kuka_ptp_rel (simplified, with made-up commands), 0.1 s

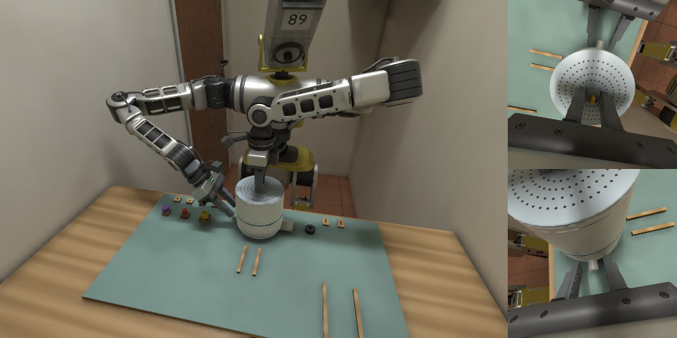R joints 84 64 -106 126 -78 38 -40, 337 -100 68, 1 67 -74, 100 -1 0, 36. L joints 115 11 -106 108 -69 74 -1, 339 -16 166, 0 0 -100, -100 2 0, 24. Torso joints 393. Base. Camera 915 73 583, -83 -15 -53, -19 98 1

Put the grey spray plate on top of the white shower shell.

L: GRIP(37.8)
